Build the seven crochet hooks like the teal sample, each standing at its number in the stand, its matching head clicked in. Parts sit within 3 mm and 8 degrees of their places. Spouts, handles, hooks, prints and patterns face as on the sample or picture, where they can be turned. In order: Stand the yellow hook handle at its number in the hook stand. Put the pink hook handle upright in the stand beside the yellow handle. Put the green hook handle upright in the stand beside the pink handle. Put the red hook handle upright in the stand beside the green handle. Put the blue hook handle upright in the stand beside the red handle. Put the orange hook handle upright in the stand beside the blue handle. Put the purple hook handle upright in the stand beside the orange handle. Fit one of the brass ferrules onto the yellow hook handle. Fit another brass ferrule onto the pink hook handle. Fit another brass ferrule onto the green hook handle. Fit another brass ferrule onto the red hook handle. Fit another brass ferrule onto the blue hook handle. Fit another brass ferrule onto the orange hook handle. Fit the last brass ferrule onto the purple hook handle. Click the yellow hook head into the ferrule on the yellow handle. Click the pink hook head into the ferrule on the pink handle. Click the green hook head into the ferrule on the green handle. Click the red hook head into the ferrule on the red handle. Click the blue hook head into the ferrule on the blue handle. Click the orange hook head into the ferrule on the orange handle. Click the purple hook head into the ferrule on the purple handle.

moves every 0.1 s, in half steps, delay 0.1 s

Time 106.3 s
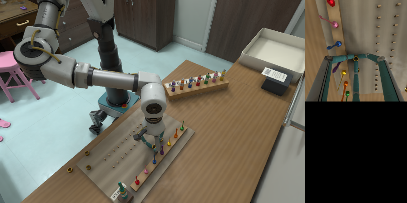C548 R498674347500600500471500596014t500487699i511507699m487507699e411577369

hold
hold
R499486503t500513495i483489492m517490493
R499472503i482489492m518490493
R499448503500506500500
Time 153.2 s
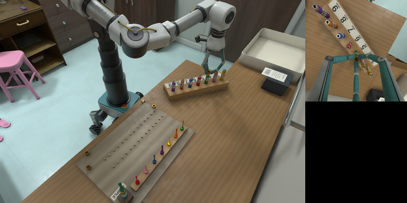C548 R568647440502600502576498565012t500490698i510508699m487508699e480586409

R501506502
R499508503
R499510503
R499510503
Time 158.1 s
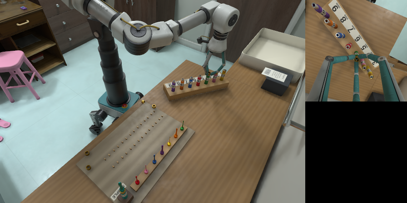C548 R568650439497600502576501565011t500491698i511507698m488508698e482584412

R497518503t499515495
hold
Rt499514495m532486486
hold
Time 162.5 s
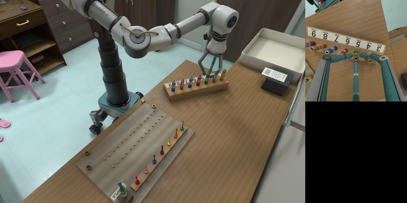C548 R569650440499600504600501500022t500483699i515509699m485508700e481590414

Rt500506500i495496500m505497500
Rt500504499i495497498m505498498
Rt500509497i488493495m511494495
Rt500513494i482490492m517490492
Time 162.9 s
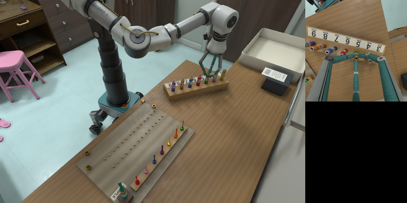C548 R569650440499600504600501500015t500486700i513507701m488507701e481590414

Rt500514494i481490492m518489492
Rt500509497i487493495m512492495
hold
hold
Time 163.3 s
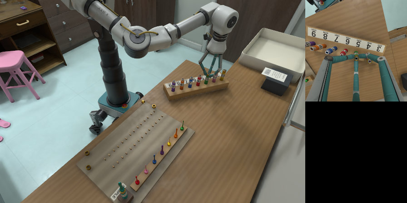C548 R569651440499600504600501500012t500488699i511507700m489507699e481590414

R499498503500486500500t500510497i485491494m514491494
R499500503500476500500m515491494
R499500503500476500500t500511496
hold
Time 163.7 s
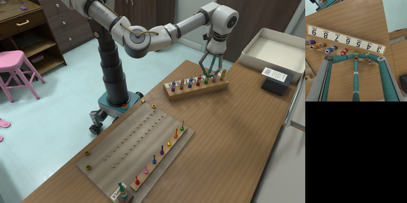C548 R569651440499600504600501506013t500487699i512507700m489506699e481589414

hold
hold
hold
Rt500505498i492496497m508495497
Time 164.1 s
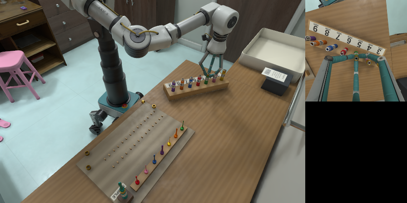C548 R569651440498600504599501512013t500487699i512507700m489506700e481589414

Rt500499500i500500501m500500501
R499498503i501500500m499500500
Rt500499500i501501500m499501500
Rt500498500i501501499m498501499
Rt500497500i502501500m498501500
Rt500497500i503502500m497502500
hold
Ri501500500
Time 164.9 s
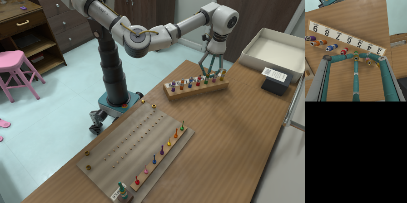C548 R569651440498600504599501512021t500483699i515509700m486508700e481589414

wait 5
Rt500504501i494497500m505497500
hold
Rt500505500i494497499m505497499
Rt500502499i498499499m502499499
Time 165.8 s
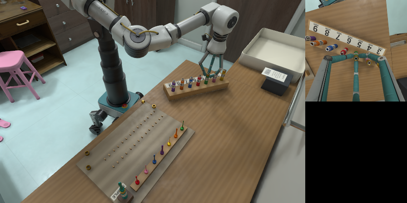C548 R569651440498600504599501512016t500485700i512507700m487507700e481589414

Rt500507498i492495497m508495497
Rt500511496i485491494m514492494
Rt500515495i481489492m519489493
Rt500514495m518490493
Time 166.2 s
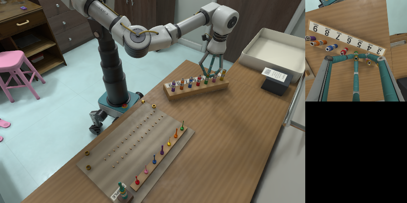C548 R569651440498600504599501512014t500487700i511507700m488507700e481589414

hold
hold
R497498503500514500500t500515494i479488490m520488491e501498497
R495500504500526500500i478487490m520487491
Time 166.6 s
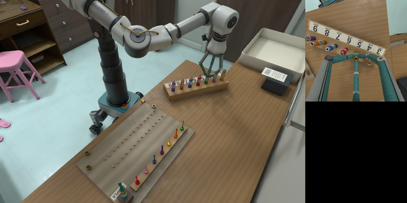C548 R569651440498600504599501512012t500487699i511506700m489507699e481589414

R497500503500526500500
R497500503
hold
R499498503498502501500
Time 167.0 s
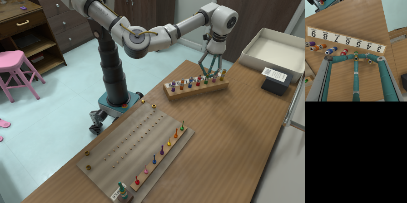C548 R569651440499600504600501501012t500488699i511506700m489507699e481590413

hold
R499498503
hold
Rt500508498i489494496m511494496
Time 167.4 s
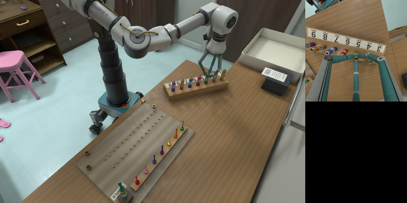C548 R569651440499600503600501499013t500487699i511507700m489507699e481590414

Rt500501500i500500501m500500501
Rt500499500i501500500m499500500
Rt500498500i501501500m499500500
Rt500498499i501501499m499501499
Rt500498499i502501499m498501499
Rt500498500m497501500
Ri503501500m497501500
R499496503t500499501
Rt500499501
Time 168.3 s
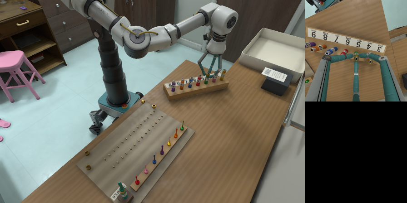C548 R568651440499600504600501499021t500483699i514508699m485509699e481590414

hold
Rt500499500
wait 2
R499486503
R496474501
R484460491500498500500
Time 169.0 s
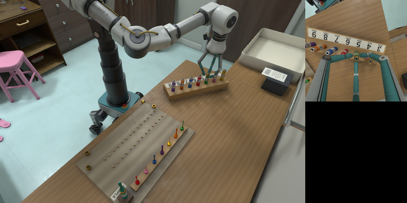C548 R568650440499600503600501499024t500482699i516509699m484509699e481590414

R466454476
R440462452500494500500e450488429
R413480432500494500500e424488404
R395498417500492500500e404494397
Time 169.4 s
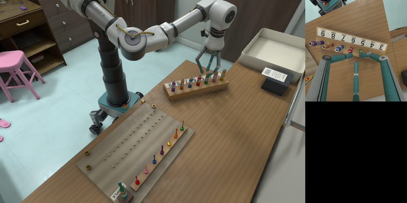C548 R562644435499600503600501501024t500482699i516509699m484509699e478588408

R388508411500492500500
R387512412500490500500
R387512412500490500500
R387512414498490501500
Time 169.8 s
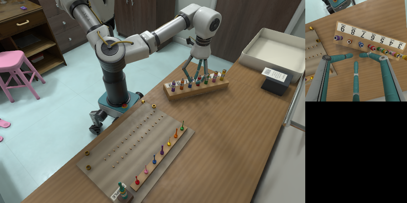C548 R545645419500600503600500506024t500482699i516509699m484509699e461588391

R387512412499492503500
R388514411499492503500
R388512411500492500500
R388514411500490500500
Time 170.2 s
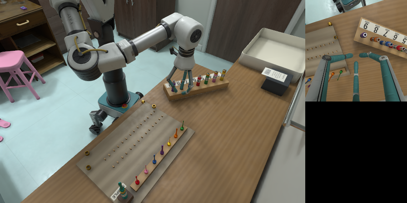C548 R526648404499600503599500511024t500482699i516509699m484509699e441589380

R387512412498490501500
R388512411498492501500
R388512411498492501500e376450469
R388512411500492500500e378450477
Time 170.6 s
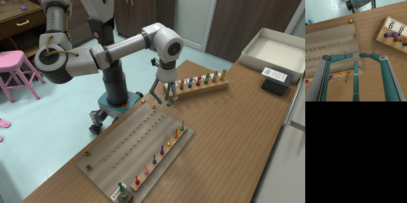C548 R508650389500600502599500516024t500482699i516509699m484509699e420585373

R387514412500492500500e379450485
R387512412498492501500
R387512412498490501500
R389512413498490501500
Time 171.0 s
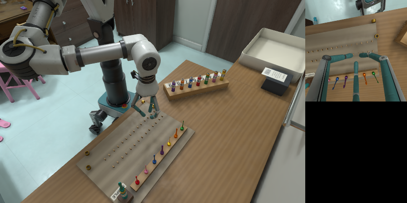C548 R489653373500600502598500521024t500482699i516509699m484509699e400576369

R388512411498490501500
R388512411498492501500
R388512411498492501500
R388512411499492498500
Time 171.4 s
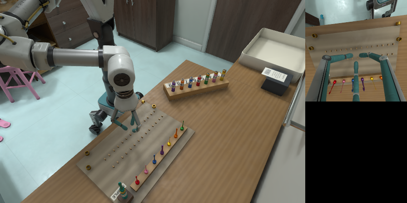C548 R471656358500600501597500526024t500482699i516509699m484509699e384565370

R388512409499492498500
R387510412499492498500
R387512412498492501500
R391514412498492501500
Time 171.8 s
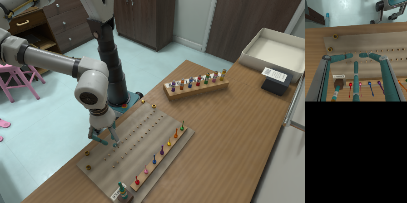C548 R453658342500600501595499531024t500482699i516509699m484509699e373553372

R397520418498492501500
R413528432498492501500
R432532448498494501500
R457534469498496501500
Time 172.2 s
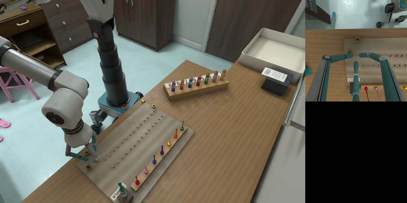C548 R437662329500600501594500535024t500482699i516509699m484509699e368546374

R475528484
R490516495498498501500
hold
hold
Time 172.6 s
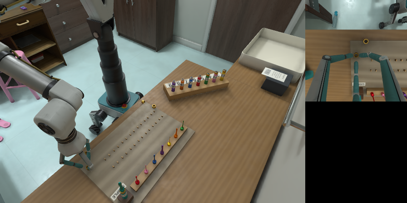C548 R433667325500600500593500536024t500482699i516509699m484509699e368547373

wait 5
R501496504
hold
hold
hold
hold
R499498503
hold
hold
hold
hold
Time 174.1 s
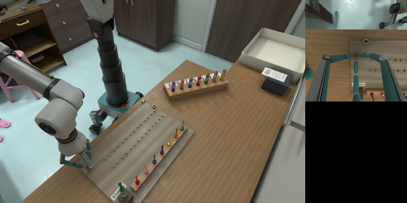C548 R433667325500600500593500537024t500482699i516509699m484509699e369547373

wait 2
R500506504
R500514504
R498526505
R497528503
R498526501
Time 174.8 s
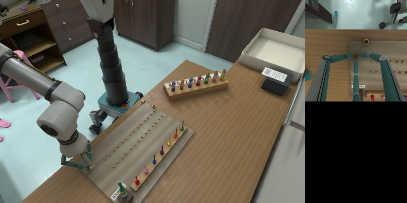C548 R433670326500600500593500537024t500482699i516509699m484509699e369548373

R500518500
hold
hold
hold
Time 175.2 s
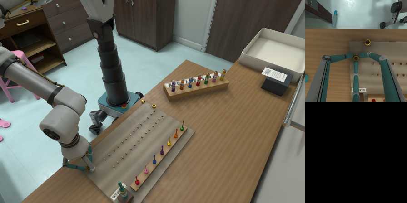C548 R433674325500600500593500537024t500482699i516509699m484509699e370551373

hold
Rt500505500i496498500m504498500
hold
Rt500505500i496498500m504498500
Rt500505500i496498500m504498500
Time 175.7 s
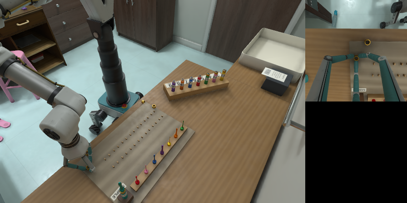C548 R433674325500600500593500537017t500486699i513508700m487508699e370551373

Rt500501499i498499499m502499499
Rt500504498i493496497m507496497
Rt500508497i488492495m512493495
Rt500511496i486492494m514492494
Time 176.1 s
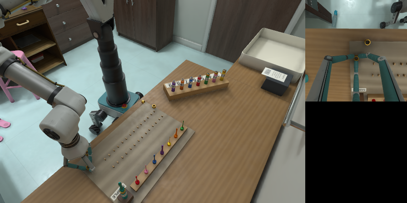C548 R433674325500600500593500537014t500487699i512507699m488507699e370551373

Ri487492495m513493495
hold
Rt500509497
Rm513492495
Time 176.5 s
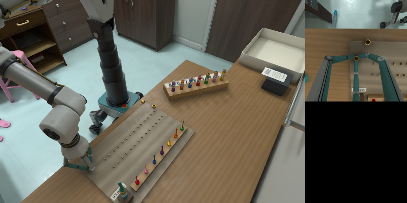C548 R433674325500600500593500537013t500488698i511507699m489507699e370551373

hold
hold
R500486504t500512496i483490493m517490493
R502472506t500513495i482489492m518490492
